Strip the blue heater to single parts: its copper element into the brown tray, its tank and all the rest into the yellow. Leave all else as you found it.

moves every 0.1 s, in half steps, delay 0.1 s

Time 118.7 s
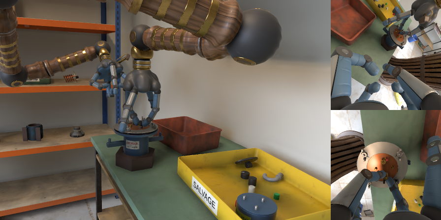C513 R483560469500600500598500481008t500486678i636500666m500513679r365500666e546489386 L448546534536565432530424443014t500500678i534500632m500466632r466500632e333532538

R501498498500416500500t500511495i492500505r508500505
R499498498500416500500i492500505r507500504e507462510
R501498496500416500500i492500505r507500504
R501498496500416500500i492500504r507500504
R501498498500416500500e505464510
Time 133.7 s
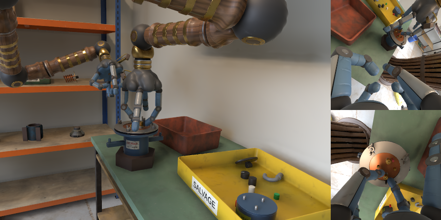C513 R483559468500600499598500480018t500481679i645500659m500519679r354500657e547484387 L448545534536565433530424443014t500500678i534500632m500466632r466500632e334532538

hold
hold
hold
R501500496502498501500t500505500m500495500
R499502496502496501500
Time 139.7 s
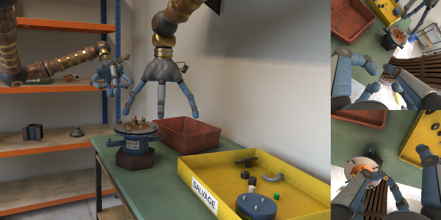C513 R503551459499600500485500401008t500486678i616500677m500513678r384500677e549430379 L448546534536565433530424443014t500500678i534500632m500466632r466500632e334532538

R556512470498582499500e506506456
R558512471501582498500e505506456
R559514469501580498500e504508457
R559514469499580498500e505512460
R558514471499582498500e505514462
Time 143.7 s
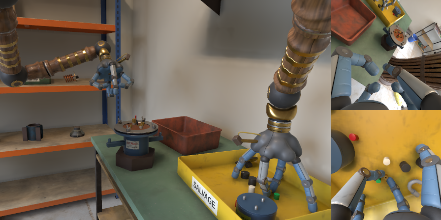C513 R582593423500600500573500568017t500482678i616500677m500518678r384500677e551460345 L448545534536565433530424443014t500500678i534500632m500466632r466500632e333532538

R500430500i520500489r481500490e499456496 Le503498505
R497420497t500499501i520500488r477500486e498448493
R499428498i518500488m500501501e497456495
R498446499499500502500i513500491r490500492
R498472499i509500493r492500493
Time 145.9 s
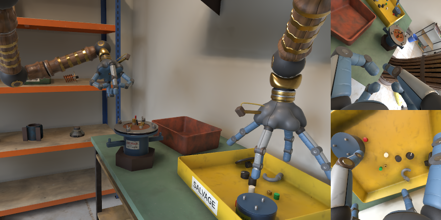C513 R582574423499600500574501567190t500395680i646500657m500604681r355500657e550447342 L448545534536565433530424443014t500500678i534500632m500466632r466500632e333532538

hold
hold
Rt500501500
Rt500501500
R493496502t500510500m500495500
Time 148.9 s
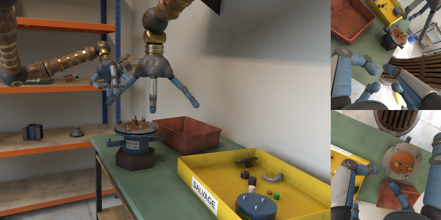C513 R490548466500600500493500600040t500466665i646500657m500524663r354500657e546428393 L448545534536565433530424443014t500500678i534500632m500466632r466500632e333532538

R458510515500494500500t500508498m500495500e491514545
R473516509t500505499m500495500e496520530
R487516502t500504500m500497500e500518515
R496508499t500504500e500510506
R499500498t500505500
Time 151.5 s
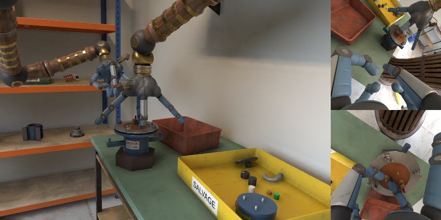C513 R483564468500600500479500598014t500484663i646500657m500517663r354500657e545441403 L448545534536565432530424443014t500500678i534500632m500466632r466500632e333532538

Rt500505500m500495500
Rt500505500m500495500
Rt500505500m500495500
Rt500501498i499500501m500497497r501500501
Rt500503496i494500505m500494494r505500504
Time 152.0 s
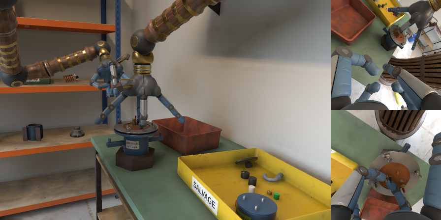C513 R483564468500600500479500598007t500488665i646500657m500514665r354500657e545441403 L448545534536565433530424443014t500500678i534500632m500466632r466500632e333532538

Ri493500506r507500506
Rt500505497i492500506m500493495r508500506
R499496498i492500506r508500506
R499490498i492500506r508500506
R499484498i492500505r508500505
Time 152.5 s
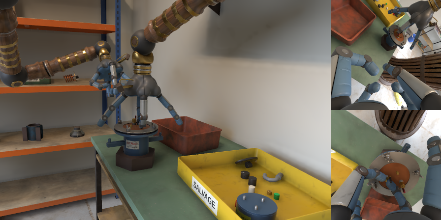C513 R483563468500600500479500598006t500488664i635500666m500513663r365500666e545440403 L448545534536565432530424443014t500500678i534500632m500466632r466500632e333532538

R501480498i492500505m500494496r508500505
R501478498i492500505r508500505
R499478496i492500505r508500505
R499478496i493500504r507500504e499482496
R503470497e498476493
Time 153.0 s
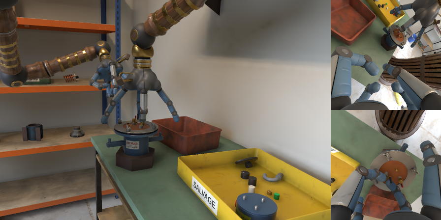C513 R483558468500600500480500598006t500488663i623500674m500513663r377500673e545436401 L448545534536565432530424443014t500500678i534500632m500466632r466500632e333532538

R510462495500502500500e501472482
R536462483500506500500e506470458
R563470470500508500500e513472433
R584486462500514500500e517484420
R594504456500518500500e515494421
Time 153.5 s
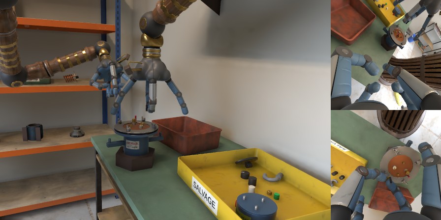C513 R496550463500600500486500599006t500488663i621500675m500513663r379500674e547429387 L448545534536564432530424443014t500500678i534500632m500466632r466500632e333532538

R598518457500520500500e514504423
R597522461500520500500e512512429
R595528461501520498500e511516434
R593530458501520498500e507516440
R593532458501520498500e506518443
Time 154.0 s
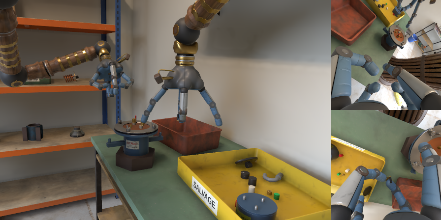C513 R522557452500600500505500600006t500488663i621500675m500513663r379500674e550431368 L448546534536565433530424443014t500500678i534500632m500466632r466500632e333532538

R593534458501520498500e506526452
R593534460500520500500e505526456
R593536460500520500500e503528459
R591536460501520498500e502530463
R591538460501520498500e503532470
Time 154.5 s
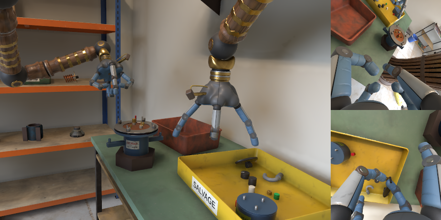C513 R548567442499600500524500597006t500488663i621500675m500513663r379500674e551438355 L448545534536565433530424443014t500500678i534500632m500466632r466500632e333532538

R588540461501520498500e503536476
R588542463501520498500e502538478
R585548464501520498500e503544484
R581552465501516498500e503548490
R564552473501510498500
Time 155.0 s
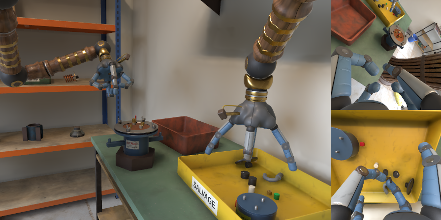C513 R572580432499600500541500591006t500488663i621500675m500513663r379500674e551449348 L448545534536565433530424443014t500500678i534500632m500466632r466500632e333532538

R545550480501506498500
R522546490
R507544496
R500540500e503530520
R498534499t500503498m499493495
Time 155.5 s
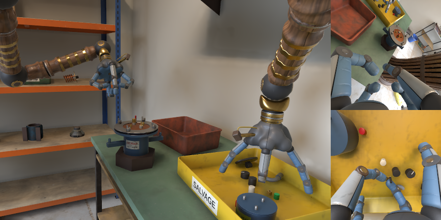C513 R579593429499600500543500590006t500488663i621500675m500513663r379500674e552460349 L448545534536565433530424443014t500500678i534500632m500466632r466500632e333532538

R496518501
R498504499
hold
R499498498
Rt500502498m500494496
Rt500501500m500498499
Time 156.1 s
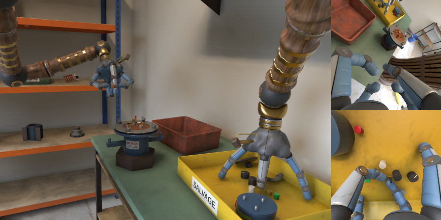C513 R579595429500600501543500590006t500488664i621500675m500513663r379500674e552461350 L448545534536565433530424443014t500500678i534500632m500466632r466500632e333532538

Rt500499500m500501500
Rt500498500m500502500
R499498498500498500500t500497500m500503500
Rt500495500i505500498m500504500r496500498
R498496499t500495500i514500491m500505500r486500491
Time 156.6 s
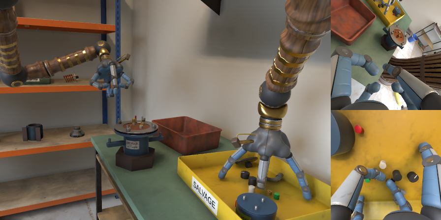C513 R579595429500600500542500591011t500485664i622500674m500516663r378500674e552461350 L448545534536565433530424443014t500500678i534500632m500466632r466500632e333532538

R498478499t500496499i516500490r484500490
R498456499500502500500i515500490m500502500r484500489
R498434499i512500491r488500491e499456496
R499424498i508500493r491500493e499444498
R498432499498500499500i505500495e497456495
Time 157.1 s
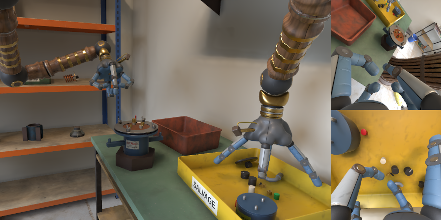C513 R579582429500600501543499590019t500481663i643500661m500519663r357500660e551451348 L448545534536565432530424443014t500500678i534500632m500466632r466500632e333532538

R498450499i503500497e497474495
R498474499
hold
hold
Rt500500501
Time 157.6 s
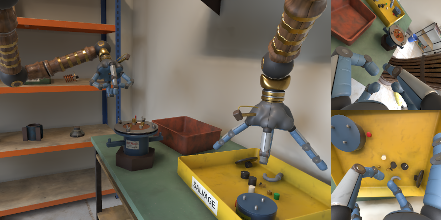C513 R579576429500600500543500590019t500481663i645500658m500519663r354500658e551447347 L448545534536565433530424443014t500500678i534500632m500466632r466500632e333532538

Rt500489508m500511507
Rt500465518m500535517
Rt500436519m500570519
Rt500428509m500576509
Rt500445498
Rt500469494m500530494
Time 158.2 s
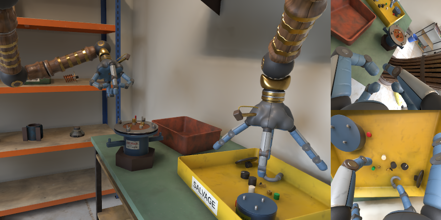C513 R579576429500600500543500590161t500410684i645500658m500590684r354500658e551447347 L448545534536565433530424443014t500500678i534500632m500466632r466500632e333532538

Rt500488497
Rt500496499
hold
hold
hold
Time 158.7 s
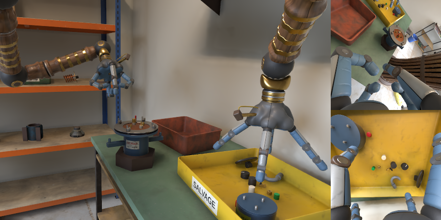C513 R579576429500600500543500590196t500390679i645500658m500609679r354500658e551447347 L448545534536565433530424443014t500500678i534500632m500466632r466500632e333532538

hold
Re499526487
Re498550472
Re498560472
Re495562474 Le503494503
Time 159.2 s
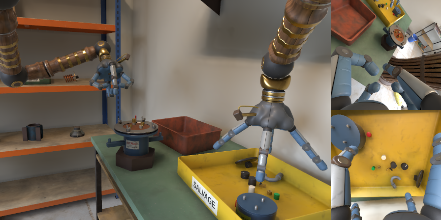C513 R579576429500600500543500590196t500390679i645500658m500609679r354500658e550455342 L448545534536565433530424443014t500500678i534500632m500466632r466500632e333532538

Re493564475
Re492566479
Re490564483
Re488566484
R498498499e487566488
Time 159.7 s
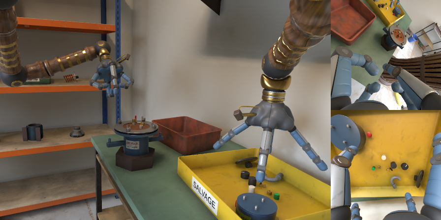C513 R579576429500600500543500590196t500390679i645500658m500609679r354500658e548472335 L448545534536565433530424443014t500500678i534500632m500466632r466500632e333531538

Re486566492
Re485566496
Re482566497
Re481566501
Re480564505
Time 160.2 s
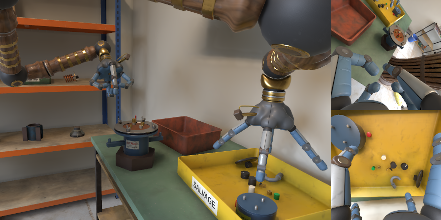C513 R579576429500600500543500590196t500390679i645500658m500609679r354500658e543490332 L448545534536565433530424443014t500500678i534500632m500466632r466500632e333532538

Re479562507
Re478562510
Re480554511
hold
hold
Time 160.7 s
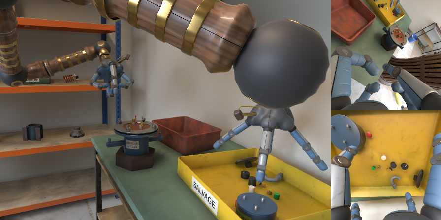C513 R578576429500600500543500590196t500390679i645500658m500609679r354500658e538504333 L448545534536565433530424443014t500500678i534500632m500466632r466500632e333532538

hold
hold
R484492506t500507500m500494500
R465486515500504500500t500512500m500488500
R440478526500512500500t500512500m500488500
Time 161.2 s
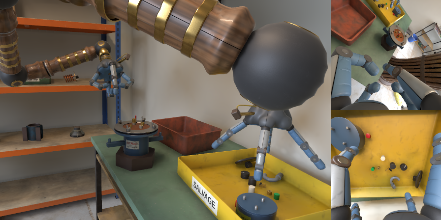C513 R575575431500600500545500590187t500397679i645500658m500603679r354500658e538504333 L448545534536565433530424443014t500500678i534500632m500466632r466500632e333531538

R424472534500520500500t500509500m500489500
R416468538500528500500t500506500m500488500
R419470537500534500500t500505500m500488500e498518529
R421470535500536500500t500505500m500488500e501512532
R419470535499536502500t500507500m500488500e516488532
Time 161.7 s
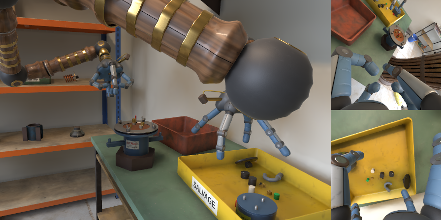C513 R554567441501600500567499574157t500409679i645500658m500585679r354500658e537508339 L448545534536565432530424443014t500500678i534500632m500466632r466500632e333531538

R419470537501536502500t500508500m500488500e528464533
R421470535501536502500t500508500m500488500e525464536
R421470535501536502500t500508500m500488500e523464542
R419470535499536502500t500508500m500488500e523468548
R419470535499536502500t500508500m500488500e516482553
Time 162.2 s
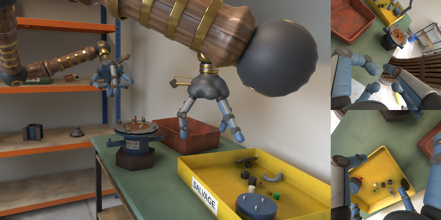C513 R532559452501600500589499546127t500421679i645500658m500567679r354500658e543499349 L448545534536565433530424443014t500500678i534500632m500466632r466500632e333531538

R421470535501536502500t500509500m500488500e517472555
R421470535501536502500t500509500m500488500e518466559
R419472535499536502500t500511500m500488500e520456566
R419472535500538500500t500512500m500488500e513468570
R419472535502536501500t500512500m500488500e503488570
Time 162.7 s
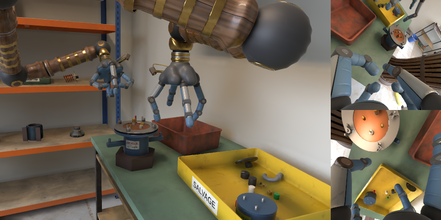C513 R510551462501600500599499512094t500436679i645500658m500550679r354500658e548491366 L448545534536565432530424443014t500500678i534500632m500466632r466500632e333531538

R419474535501536502500t500512500m500488500e504474574
R419476535501536502500t500513500m500487500e500474579
R419478537502536501500t500513500m500487500e491492583
R414482538501534502500t500513500m500487500e481508586
R417490536499526502500t500513500m500487500e478512583
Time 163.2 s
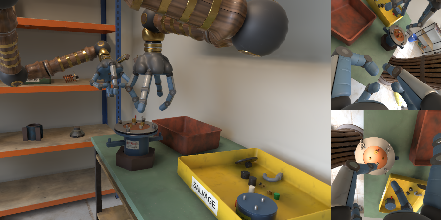C513 R488545473501600500597499477056t500456679i645500658m500531679r354500658e546488388 L448545534536565432530424443014t500500678i534500632m500466632r466500632e333531538

R427502531500516500500t500513500m500494500e476514574
R450514521502508501500t500513499m500494499e480516546
R473520509t500513499
R490514499t500502499i499500501m500494498
Rt500502498i495500505m500491496r504500503
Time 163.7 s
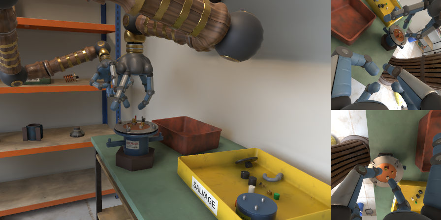C513 R476548478500600500595500469028t500475678i645500658m500522679r354500658e542491399 L448545534536565432530424443014t500500678i534500632m500466632r466500632e333531538

Rt500503500i501500500m500500501r500500499
Rt500503500i501500500m500499500r499500499
Rt500504499i498500501m500497498r504500503
R499502498500502500500t500501501i501500499m500502501r498500499
R500514500500506500500t500500501m500501500r499500499
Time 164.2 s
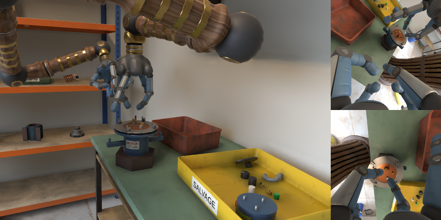C513 R476548478500600500595500469020t500478677i643500660m500517677r357500660e542491399 L448545534536565432530424443014t500500678i534500632m500466632r466500632e333531538

R502530501500508500500t500502499i498500502m500498499r502500502
R501540498500508500500t500501500i501500499m500503501r500500499
R501544498r496500496
R501536498r495500496e495518494
R501526498e499508496
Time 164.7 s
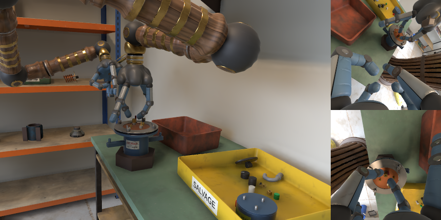C513 R476558479500600500593500464024t500478678i645500658m500521678r358500661e540497398 L448545534536565433530424443014t500500678i534500632m500466632r466500632e333531538

R499512496r495500496e501502498
Rr498500498
hold
hold
Rt500504500m500496500
hold
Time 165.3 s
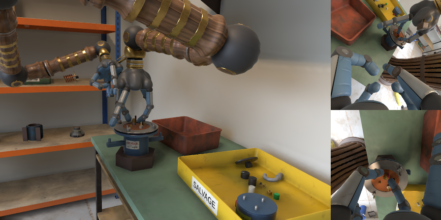C513 R476560479500600500593500464024t500478679i646500658m500522679r356500660e540497397 L448545534536565432530424443014t500500678i534500632m500466632r466500632e333532538

Rt500505500m500495500
R501498498502498501500t500505500m500495500
Rm500495500
R499500496500496500500t500505500m500495500
R499500496500484500500t500499500m500494500
